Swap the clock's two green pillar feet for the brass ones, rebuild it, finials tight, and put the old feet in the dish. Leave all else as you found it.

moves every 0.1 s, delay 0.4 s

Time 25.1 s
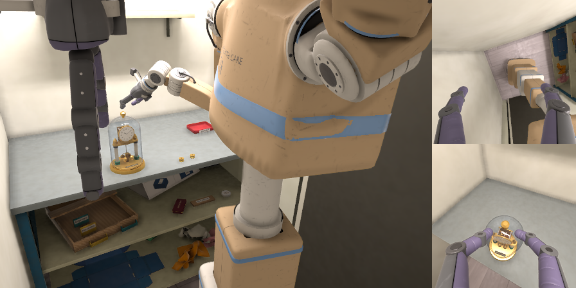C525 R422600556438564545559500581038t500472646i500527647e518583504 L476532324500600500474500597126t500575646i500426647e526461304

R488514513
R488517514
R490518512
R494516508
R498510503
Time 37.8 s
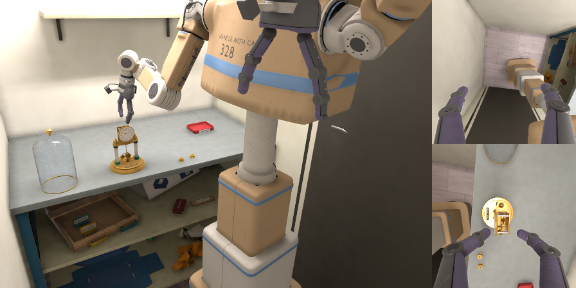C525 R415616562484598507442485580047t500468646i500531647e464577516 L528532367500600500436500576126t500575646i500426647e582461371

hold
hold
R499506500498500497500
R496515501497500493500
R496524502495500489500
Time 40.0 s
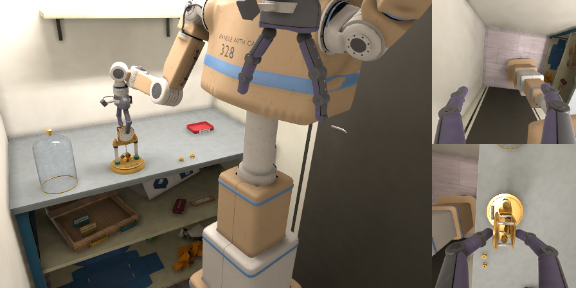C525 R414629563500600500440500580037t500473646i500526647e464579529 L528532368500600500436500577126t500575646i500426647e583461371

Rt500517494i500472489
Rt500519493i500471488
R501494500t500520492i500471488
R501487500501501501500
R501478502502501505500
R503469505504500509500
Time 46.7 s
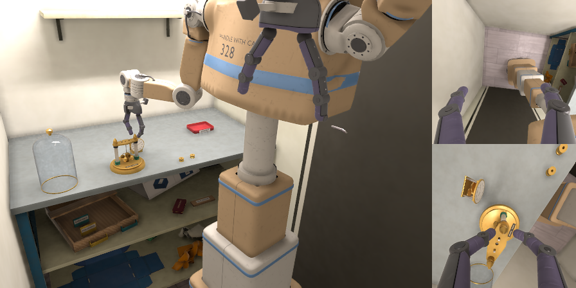C525 R422638570500600500582500442025t500479645i500521645e481583542 L528532368500600500436500577126t500575646i500426647e582461371

Rt500492502i500509503
Rt500497501i500504501
Rt500505500i500496500
Rt500505500i500495500
Rt500505500i500495500
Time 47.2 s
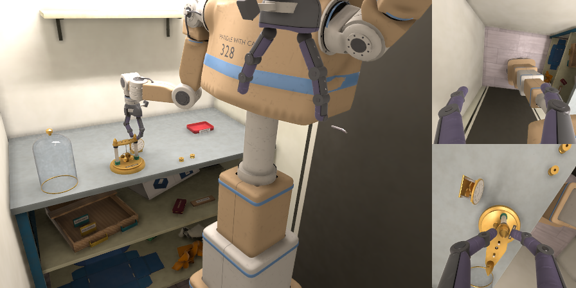C525 R422640570500600500582500442027t500477646i500521646e481583541 L528532368500600500436500577126t500575646i500426647e582461371

Rt500505500i500495500
Rt500505500i500495500
Rt500505500i500495500
Rt500501500i500499500
Rt500507497i500491496
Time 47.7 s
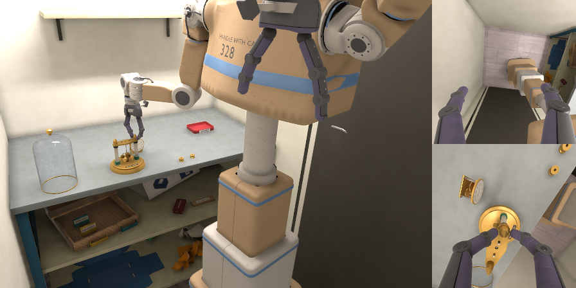C525 R422640570500600500582500442017t500483646i500517647e481583541 L528532368500600500436500577126t500575646i500426647e582461371

Rt500513494i500482492
Rt500517492i500476488
R501498500500494500500i500477489
R501498500500483500500i500477489
R502498500500480500500
hold
Rt500512495i500484493
Rt500513494i500482492
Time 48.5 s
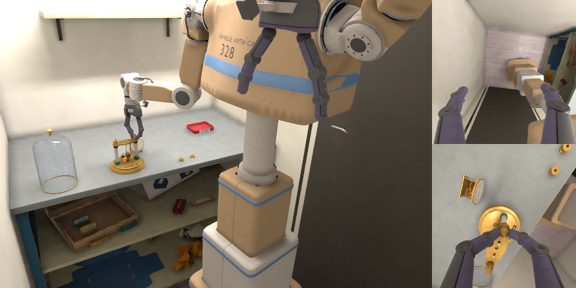C525 R422640570500600500585500447011t500486646i500514646e481584541 L528532368500600500436500577126t500575646i500426647e582461371

Rt500514494i500480491
R501498500500488500500t500513494i500482492
R501498500500467501500
R501498500500451501500
R501498500500446500500
R501498500500446500500
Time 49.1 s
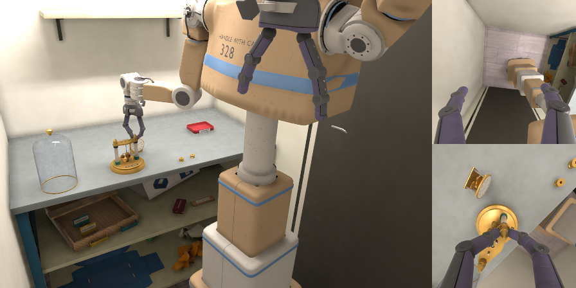C525 R422640570500600500592500461011t500486646i500513646e481584541 L528532368500600500436500577126t500575646i500426647e583461371

R501498500499445501500
R501498500499445501500
R501498500500445500500
R501498500500445500500
R501498500500445501500
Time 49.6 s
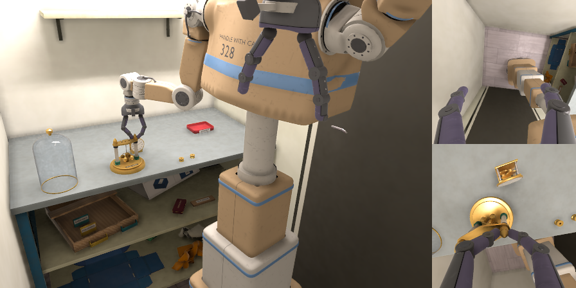C525 R422640570500600500589500546011t500486646i500514646e482584538 L528532368500600500436500577126t500575646i500426647e582461371

R501498500499445501500
R501498500500446500500
R501498500500445500500t500512495i500482492
R501498500499446500500
R501498500499445500500
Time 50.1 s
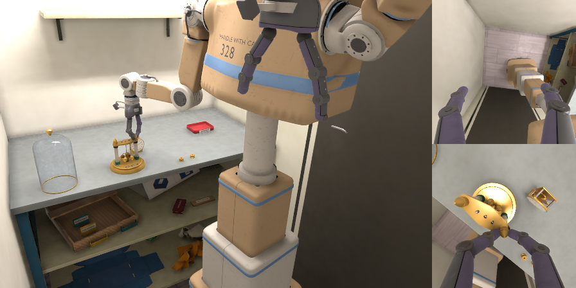C525 R422640570500600500510500599011t500486646i500514646e481584536 L528532368500600500436500577126t500575646i500426647e582461371

R501498500500446501500
R501498500500445501500
R501498500499446500500
R501498500499446500500
R501498500500445500500e487496503
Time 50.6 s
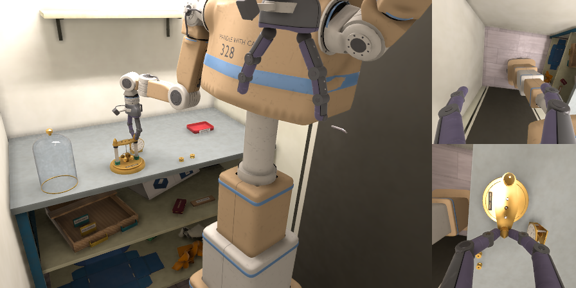C525 R422640570500600500423500564011t500486646i500514646e478584535 L528532368500600500436500577126t500575646i500426647e582461371

R501498500500445500500
R501498500500446500500
R501498500500446500500
R501498500500445500500e495499502
R501498500500446500500e499500500
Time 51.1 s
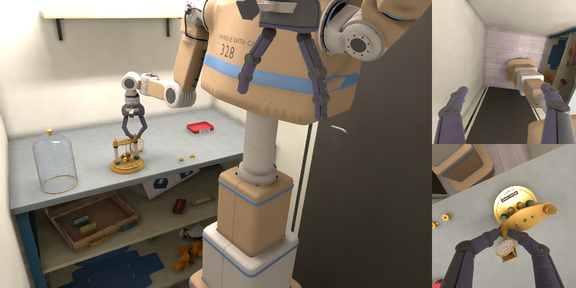C525 R422640570500600500404500471011t500486646i500514646e473582536 L528532368500600500436500577126t500575646i500426647e582461371

R501498500500445500500e500500500
R501498500500446500500e500500500
R501498500500446500500e499500500
R501498500500445500500e500500500
R501498500500445500500e501500500
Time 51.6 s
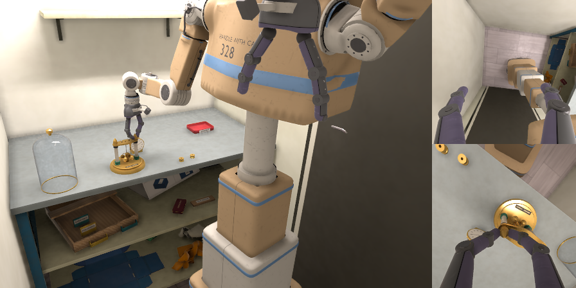C525 R422640570500600500471500404011t500486646i500514646e471581537 L528532368500600500436500577126t500575646i500426647e582461371

R501498500500445500500e501500500
R502498500500446501500e500500499
R502498500500457501500
R501498500500478500500
hold
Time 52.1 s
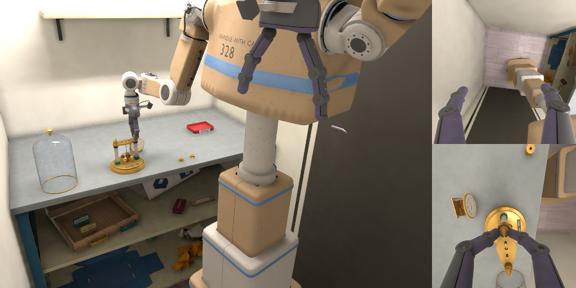C525 R422640570500600500564500423011t500486646i500514646e471581537 L528532368500600500436500577126t500575646i500426647e582461371

hold
hold
hold
hold
R501497500
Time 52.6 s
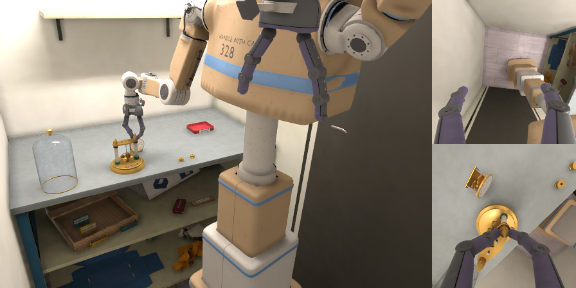C525 R422640570500600500593500462011t500486646i500514646e470581537 L528532368500600500436500577126t500575646i500426647e582461371

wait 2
Rt500509497i500486495
Rt500503499i500495498
Rt500499500i500501500
Rt500497500i500503500
Rt500496500i500504500
hold
Rt500498500
Rt500498500
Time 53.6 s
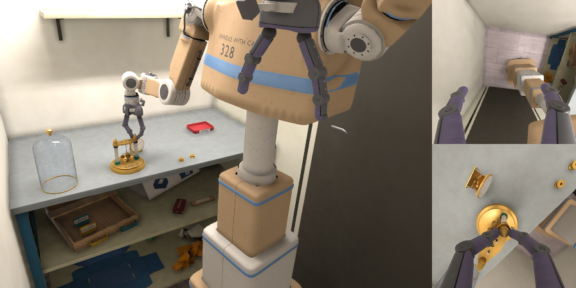C525 R422639570500600500593500462016t500484646i500516647e470581536 L528532368500600500436500577126t500575646i500426647e582461371

R501499500500501500500i500501500
R501496500500508500500
R501494500500518500500
R501495500500534500500
R502497500500548500500
R502498501500556500500
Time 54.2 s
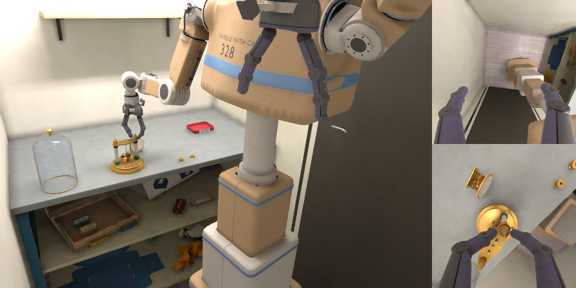C525 R422639570500600500591500458023t500480646i500519647e470581536 L528532368500600500436500577126t500575646i500426647e582461371

R501499500500557500500
R501499500500558500500
R501499500501558500500
R502498501501558500500
R501499500500558500500
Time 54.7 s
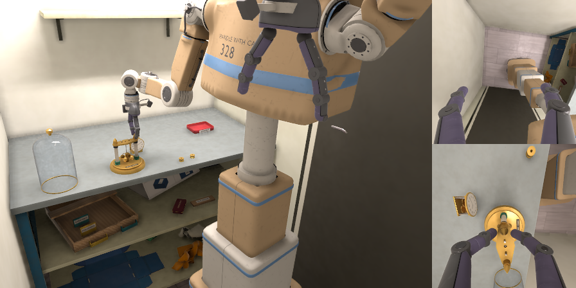C525 R422638570500600500531500405024t500479646i500520647e474582534 L528532368500600500436500577126t500575646i500426647e582461371

R501499500500557500500
R501499500500557500500
R501499500500557500500
R501498500500558500500
R501498501500557500500
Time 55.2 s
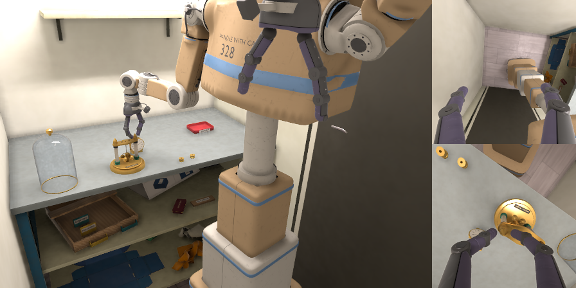C525 R422638570500600500433500426024t500479646i500520647e478584535 L528532368500600500436500577126t500575646i500426647e582461371

R501499501500557500500
R501499500500557500500
R502499500500557500500
R502499500500557500500
R501499500500557500500
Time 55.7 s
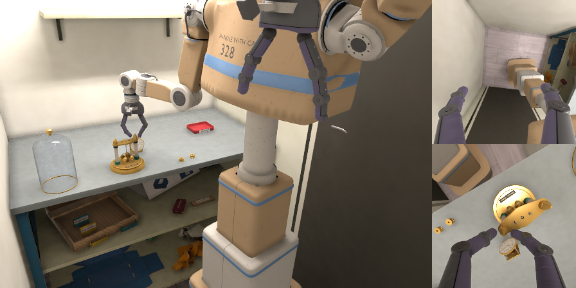C525 R422638570500600500402500520024t500479646i500520647e481584537 L528532368500600500436500577126t500575646i500426647e582461371

R501498500500559499500
R501498501500558499500
R501499501500557500500
R501499501501557500500
R501499501501557500500
